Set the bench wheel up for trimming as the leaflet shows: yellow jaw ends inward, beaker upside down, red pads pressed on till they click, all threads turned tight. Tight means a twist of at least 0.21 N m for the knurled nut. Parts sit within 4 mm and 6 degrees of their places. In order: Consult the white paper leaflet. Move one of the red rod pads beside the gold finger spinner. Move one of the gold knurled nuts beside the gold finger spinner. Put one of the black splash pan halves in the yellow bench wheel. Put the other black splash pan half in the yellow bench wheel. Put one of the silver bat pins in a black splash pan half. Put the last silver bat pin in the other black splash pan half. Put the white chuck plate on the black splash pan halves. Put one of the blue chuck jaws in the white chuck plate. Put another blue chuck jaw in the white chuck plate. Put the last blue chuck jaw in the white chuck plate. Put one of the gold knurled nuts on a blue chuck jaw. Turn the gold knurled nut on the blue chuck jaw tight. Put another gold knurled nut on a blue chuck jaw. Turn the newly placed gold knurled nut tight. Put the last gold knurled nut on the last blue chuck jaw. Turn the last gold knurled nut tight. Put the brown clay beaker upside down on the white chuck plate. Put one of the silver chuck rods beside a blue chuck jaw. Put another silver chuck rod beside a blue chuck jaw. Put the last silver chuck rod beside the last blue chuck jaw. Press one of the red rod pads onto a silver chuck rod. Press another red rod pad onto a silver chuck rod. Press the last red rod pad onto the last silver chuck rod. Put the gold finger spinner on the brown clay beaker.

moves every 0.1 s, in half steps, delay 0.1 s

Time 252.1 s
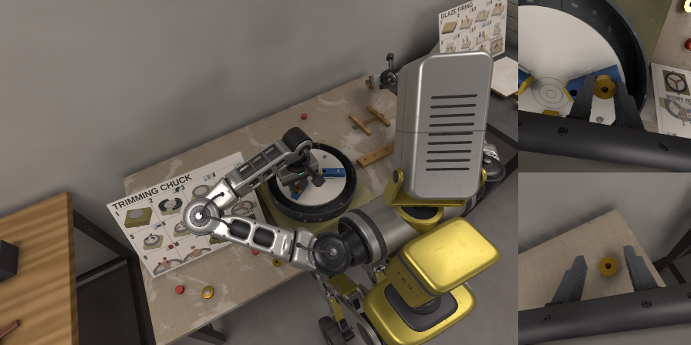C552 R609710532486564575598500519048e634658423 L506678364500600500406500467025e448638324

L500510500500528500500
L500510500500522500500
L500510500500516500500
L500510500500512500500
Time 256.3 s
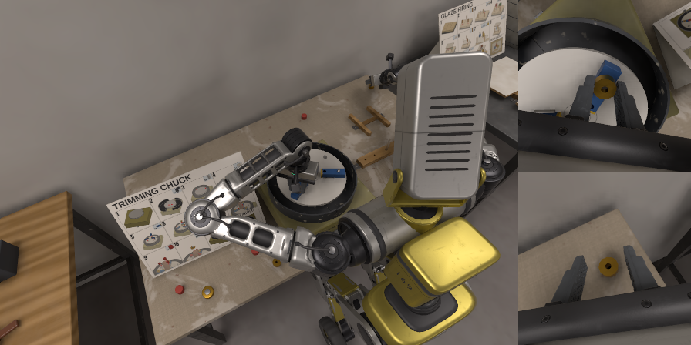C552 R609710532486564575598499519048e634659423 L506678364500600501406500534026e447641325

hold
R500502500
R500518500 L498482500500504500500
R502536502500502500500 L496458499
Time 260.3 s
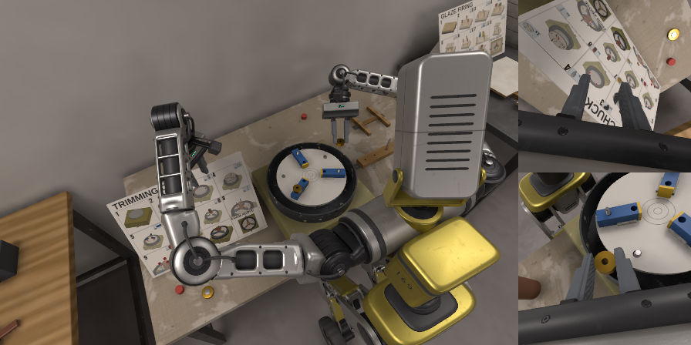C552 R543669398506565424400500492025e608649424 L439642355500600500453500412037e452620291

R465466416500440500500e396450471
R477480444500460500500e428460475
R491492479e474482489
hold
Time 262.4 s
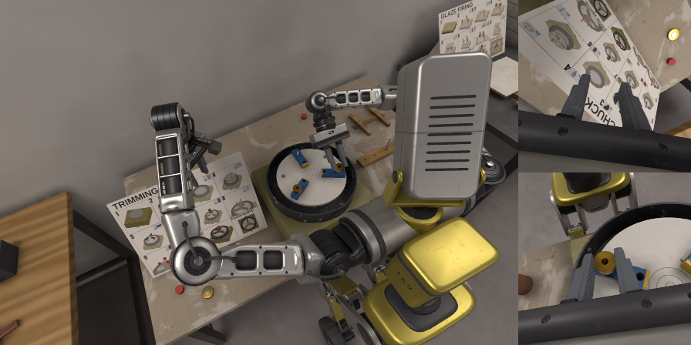C552 R541674378528564429407500463025e597647422 L439642355500600500453500412037e452620291

R500508500
hold
hold
R500500500
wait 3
R500500500500500500512
hold
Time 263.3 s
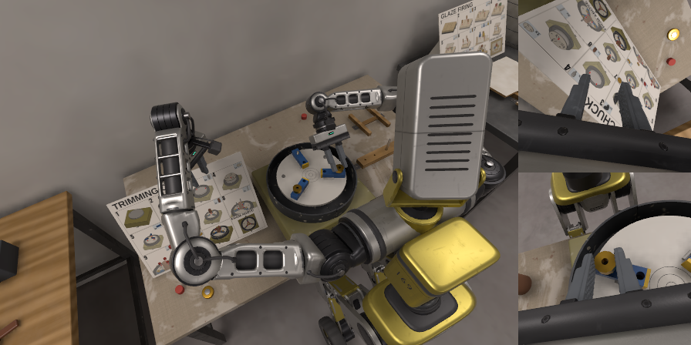C552 R541675378528564429407500463025e597648422 L439642355500600500453500412037e452620291

hold
hold
R500502500508496503500
R502506502528486513500
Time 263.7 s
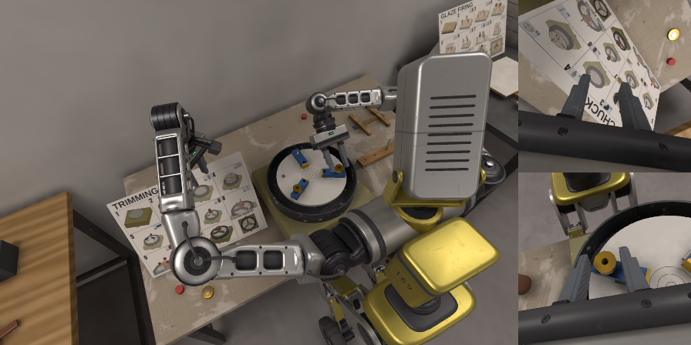C552 R541675378528565429407500463037e597647421 L439642355500600500453500412037e452620291

R502508502545478523500
R502508502552474528500
R500506504552474530500
R499504504548474532500e511450493
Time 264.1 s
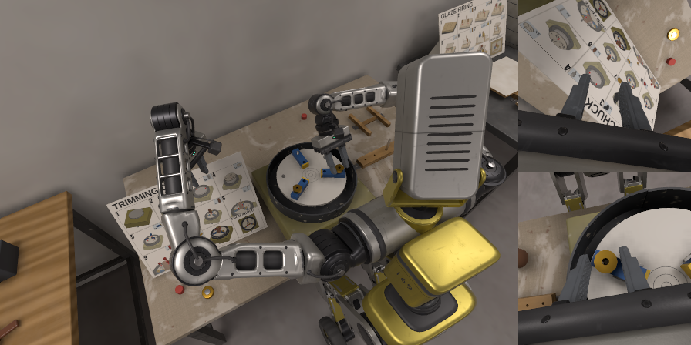C552 R541677379525588458414499448037e597638420 L439642355500600500453500412037e452620291

R497502504547474534500
R497500504547474536500
R496500502536466534500
R498498500519446520500
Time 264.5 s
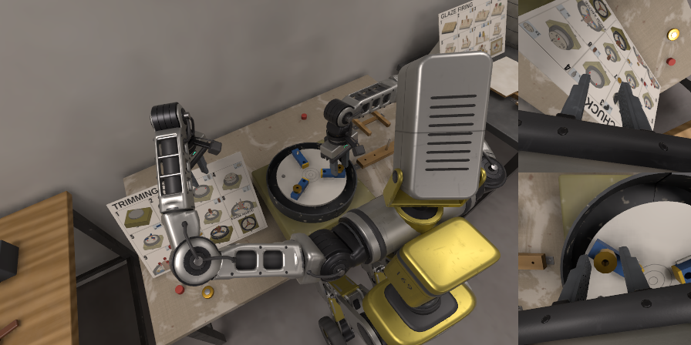C552 R541677379505600495427500432037e600630419 L439642355500600500453500412037e452620291

R498500500505440505500
R498500500500462500500
R500500500
hold
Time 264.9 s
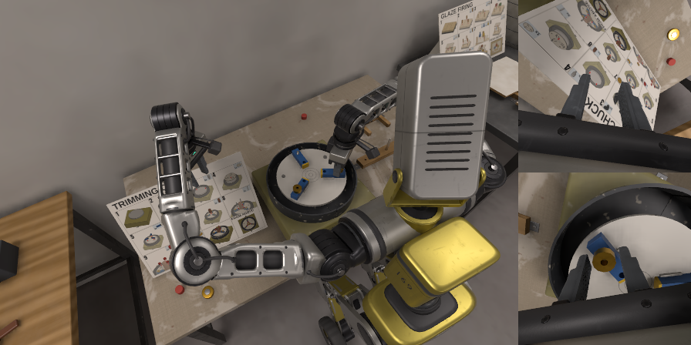C552 R540677380499600500452500412037e600632419 L439642355500600500453500412037e452620291

hold
R500500500500500498463
hold
R500500500500500500500
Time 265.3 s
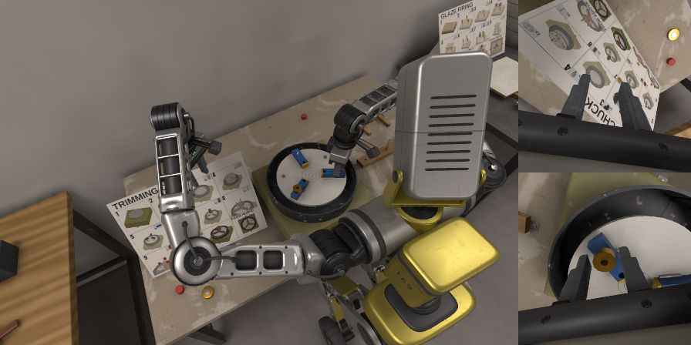C552 R540677380500600500452500412026e599632419 L439642355500600500453500412037e452620291

hold
R500500500500518500500
R500500500500558500500e507480495
R500502500500592500500
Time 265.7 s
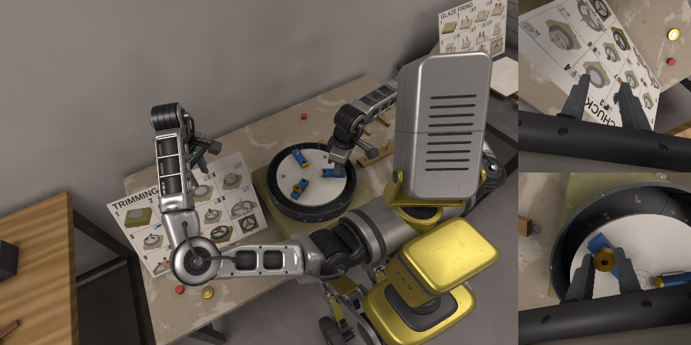C552 R540677380500600500437500422026e600630419 L439642355500600500453500412037e452620291

R500502500500606500500
R500502500500610500500
R500502500500610500500e511468491
R500500502500610500500
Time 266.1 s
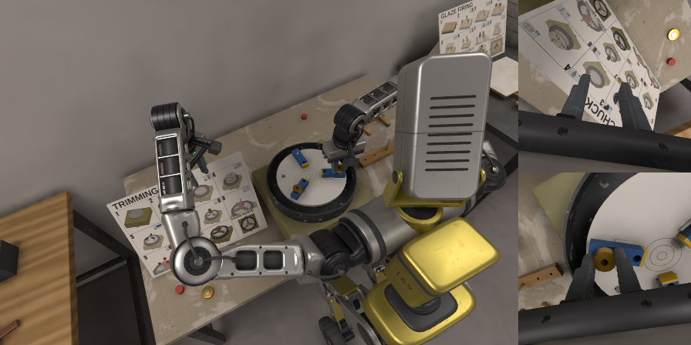C552 R540677380500600500400500491026e602624417 L439642355500600500453500412037e452620291

R500502502500608500500
R500502502500608502500e510468487
R500502502500610500500
R500502502500610500500
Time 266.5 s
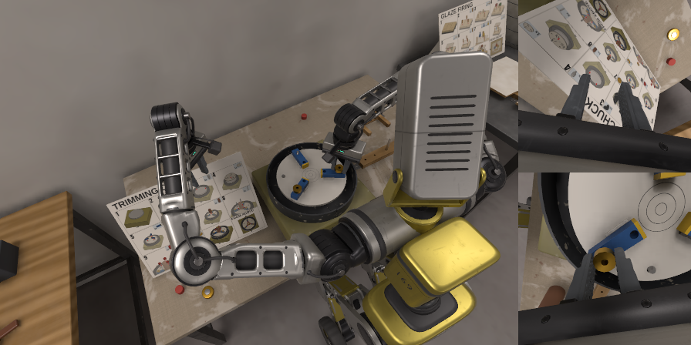C552 R540677380500600499424500565026e604617414 L439642355500600500453500412037e452620291

R500502502500608500500
R500502502500608500500e507462477
R500502502500610500500
R500502502500610500500
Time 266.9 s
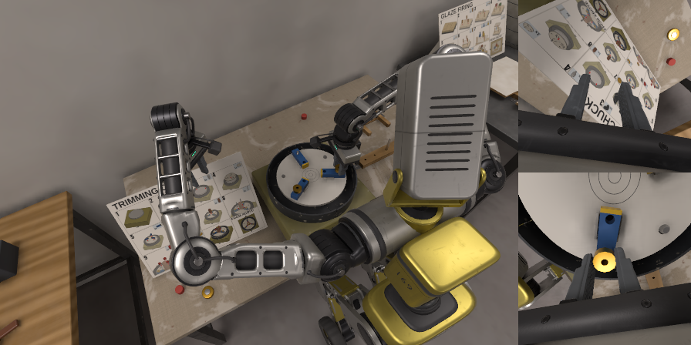C552 R540677380499600500494500600026e605610410 L439642355500600500453500412037e452620291

R500502502500610500500
R500500502500608500500
R500500502500608500500e502460466
R500502502500610500500
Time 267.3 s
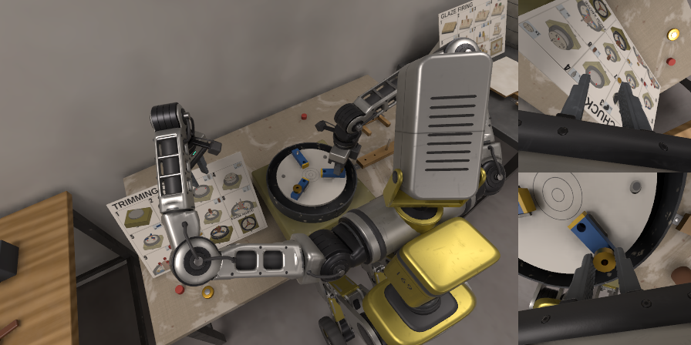C552 R540677380499600500567500574026e606602404 L439642355500600500453500412037e452620291

R500502502500610500500
R500502502500608498500
R500502502500608498500
R500502502500610500500e496462448
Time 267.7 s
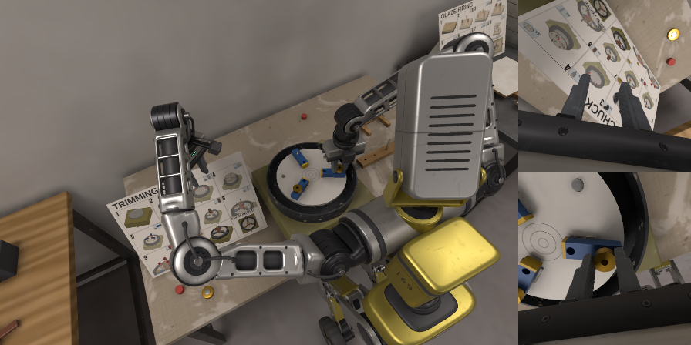C552 R540677380500600500600500503025e605595396 L439642355500600500453500412037e452620291

R500500500500610500500
R500500502500592500512
R500500502500550500500
R500500500
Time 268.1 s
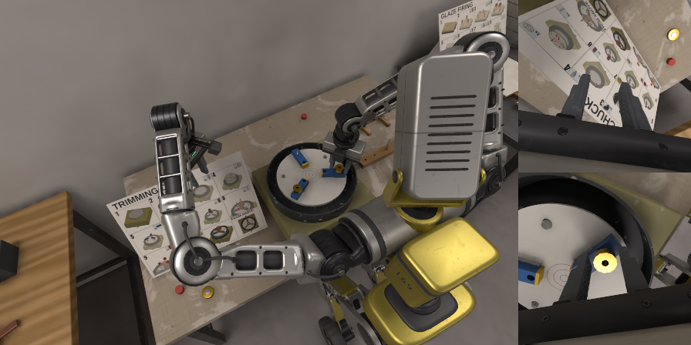C552 R540677380500600500583500444037e604589387 L439642355500600500453500412037e452620291

hold
R500500500502482500500
R500500500502442500500
R500500498500406500500
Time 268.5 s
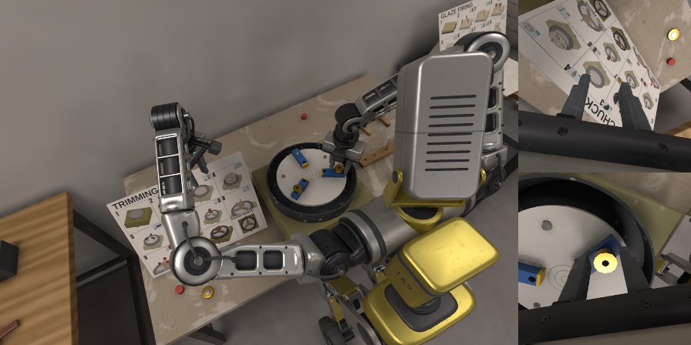C552 R540677380500600501591500459037e605591389 L439642355500600500453500412037e452620291

R500500500500390500500
R500502500500388500500
R500502500500388500500
R500500500500388500500
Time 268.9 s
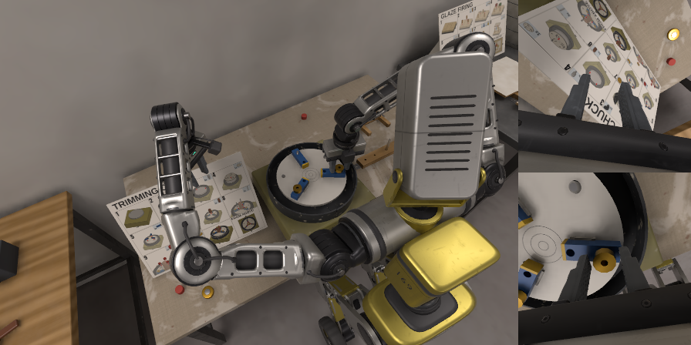C552 R540677380500600500592500539037e606599400 L439642355500600500453500412037e452620291

R500500500500388500500
R500500500500390500500e498534531
R500500500500390500500
R500500500502388500500
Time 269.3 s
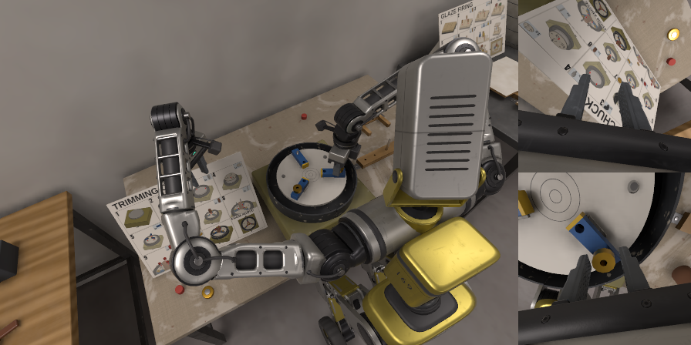C552 R540677380500600500535500594037e605607407 L439642355500600500453500412037e452620291

R498500500500388500500
R500500500500388500500e495534521
R500500500500390500500
R500500498500390500500
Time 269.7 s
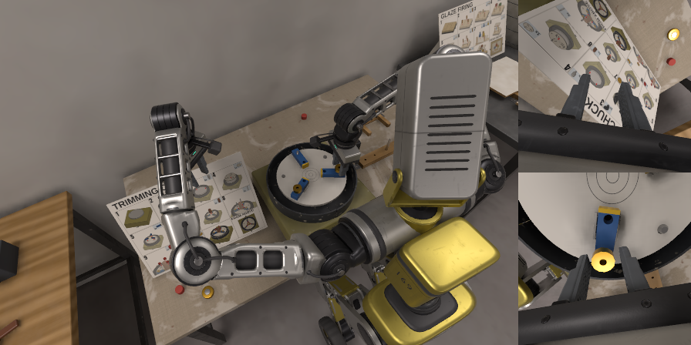C552 R540677380499600500455500589037e605614413 L439642355500600500453500412037e452620291

R500500500500388500500
R500502500500388500500e494530515
R500502500500388500500
R500500500500388500500
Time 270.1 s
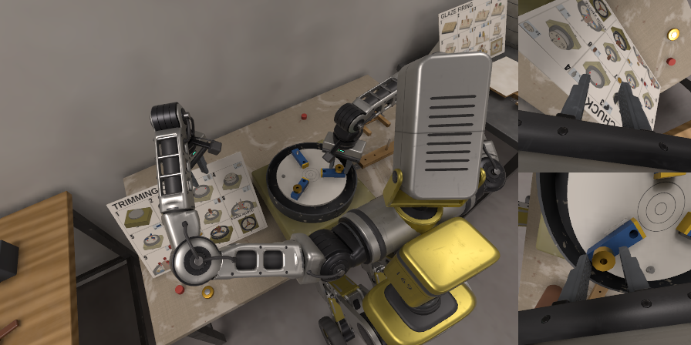C552 R540677380499600500404500528037e603621416 L439642355500600500453500412037e452620291

R500500500500388500500
R500500500502390500500e491526509
R500500500502390500500
R500500500500388500500
